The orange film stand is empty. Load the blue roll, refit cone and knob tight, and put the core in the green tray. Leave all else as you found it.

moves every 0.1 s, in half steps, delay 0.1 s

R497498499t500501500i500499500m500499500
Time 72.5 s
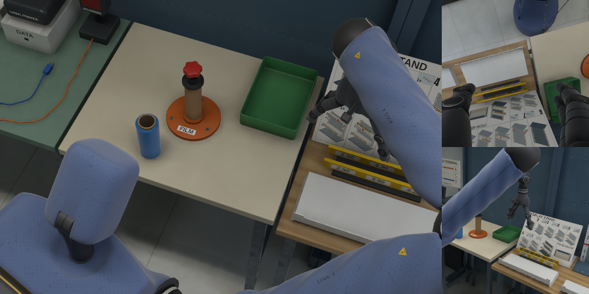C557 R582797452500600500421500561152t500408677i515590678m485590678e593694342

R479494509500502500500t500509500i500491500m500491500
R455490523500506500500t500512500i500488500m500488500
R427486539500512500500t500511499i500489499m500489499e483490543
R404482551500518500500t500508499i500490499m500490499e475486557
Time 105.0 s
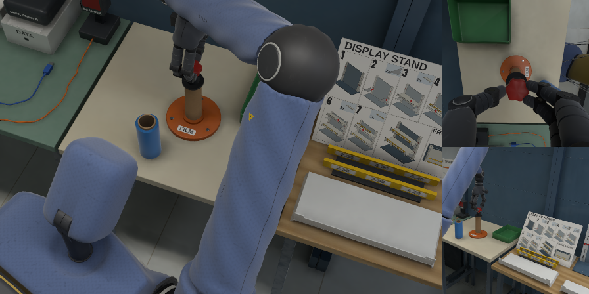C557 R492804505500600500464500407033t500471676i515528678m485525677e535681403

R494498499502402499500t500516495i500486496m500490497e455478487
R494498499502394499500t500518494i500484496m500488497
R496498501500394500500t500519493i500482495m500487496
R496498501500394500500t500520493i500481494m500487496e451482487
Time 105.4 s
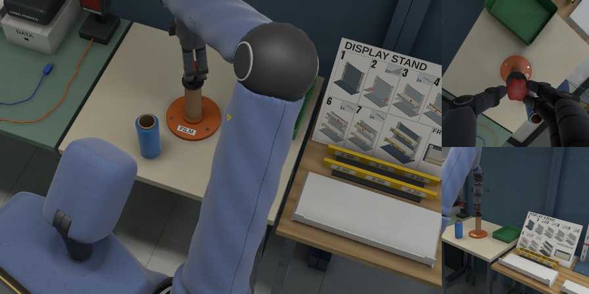C557 R492804505500600500535500406032t500472676i515529678m485525677e526676399

R496496501501394502500t500518493i500481494
R497496502501394502500
R497494502503394501500t500517494i500481494m500487496e446486488
R497494502503394501500i500482494
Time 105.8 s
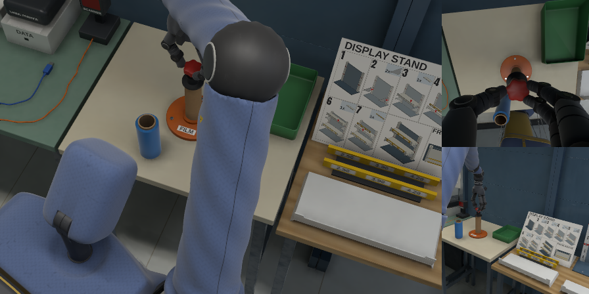C557 R492804504500600499592500462032t500473676i515529678m485526677e515673396

R495492503501394502500
R495492503501394502500t500516494
R493492504503394501500e445494493
R493490504501394502500e442496495
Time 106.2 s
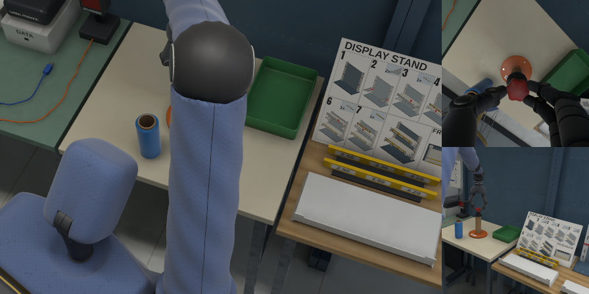C557 R492804504500600499591500540032t500473676i515529678m485525677e503670393

R494492502501418502500e461500499
R494496502501460502500
Rt500518493i500481494
hold
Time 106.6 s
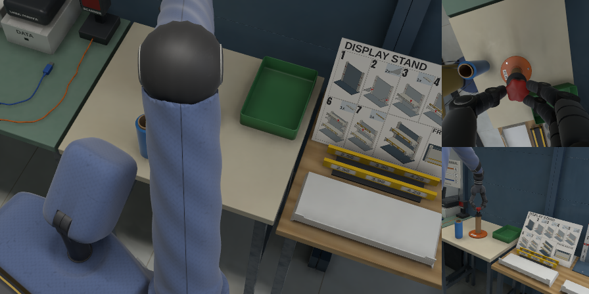C557 R492803504501600499562500578032t500473676i515529678m485525677e493669392

hold
R494474487t500516494i500483495m500489497e531490482
R498456465501504502500t500515495i500484495m500490497e561480457
R507472428501508502500t500512496i500486496m500492498e593478441
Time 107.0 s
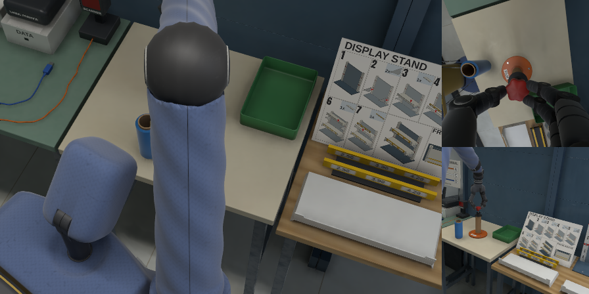C557 R492800502500600500562500578032t500473676i515529678m485525677e495668390

R514506397500510500500t500509497i500488497m500494499e622486441
R517542395500512500500i500489497e640504462
R514572409499512498500t500510497i500488497e651528496
R510594428497512499500t500512497i500487497m500492498e622540525
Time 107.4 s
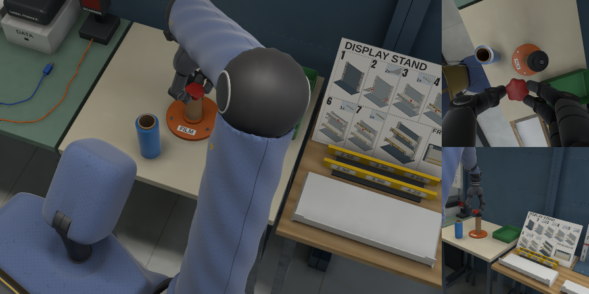C557 R495804481499600501568500573033t500472676i515529678m485525677e520665378

R504604445497514499500t500512496i500487496e573536538
R500612460499512498500e539534551
R499616469499512498500e526538564
R501612480499510498500e521542572
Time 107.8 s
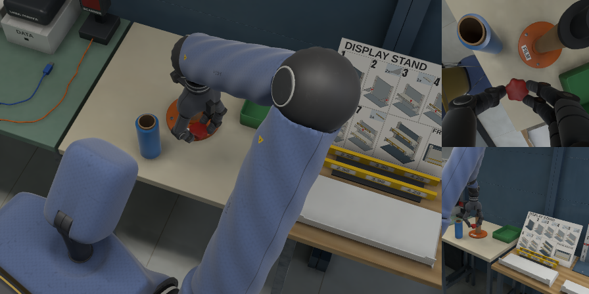C557 R497828470500600500575500567032t500472676i515529678m485525677e539673385

R501602487500508500500e517544573
R498580494
R498554497
R497532499502502499500
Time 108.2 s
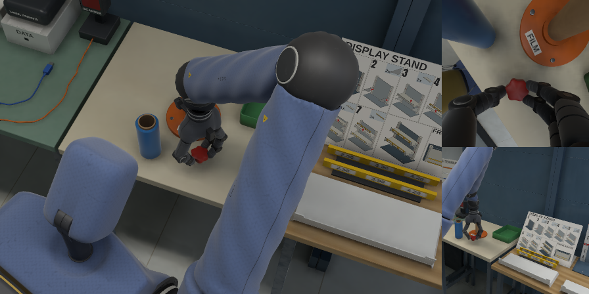C557 R498850468500600499578501563032t500472676i515529678m485525677e542683402

R497520499t500510497i500489497m500495498
Rt500508498i500491498m500496499
R497500499
Rt500510497i500490497m500495499
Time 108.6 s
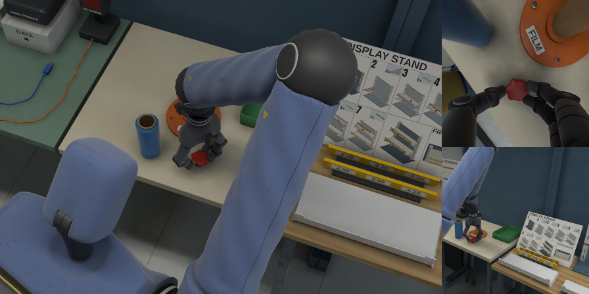C557 R498853468500600500578500562033t500471676i515529678m485525677e542685405

Rm500496499
Rt500508498i500492498
Rt500502500i500497500m500499500
R497498499t500499500i500501500m500501500
Rt500498500i500502500m500502500
R497498499t500497500i500503500m500504500
Rt500496500i500504500m500505500
R498496501t500496500i500504500m500507500
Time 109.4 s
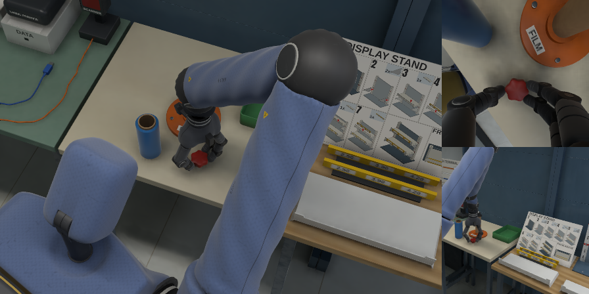C557 R498853468500600500578500562039t500468677i515531678m485528678e542685404

Ri500502500
hold
R497494499t500499500
R497470499
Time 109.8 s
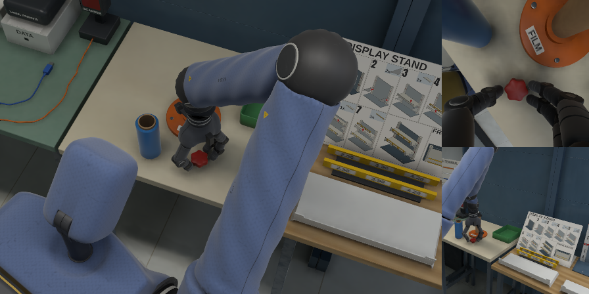C557 R498853468500600500578500562047t500465677i515534678m485534678e542685404

R497440499e521486462
R497412502500504500500e535484448
R497396509500508500500
R494388521500510500500
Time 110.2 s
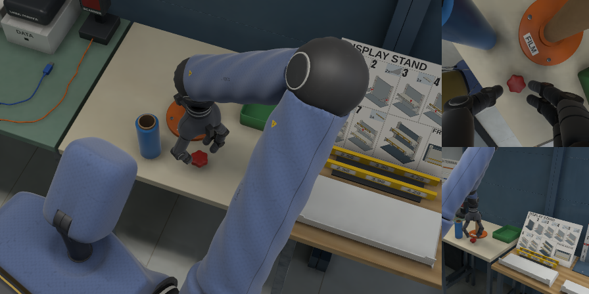C557 R498841468500600500579500561047t500464677i515534678m485534678e546681396

R490388528497510499500
R489392541497512499500e505492478
R488400554499512498500e501500494
R489412570500512500500e473494510
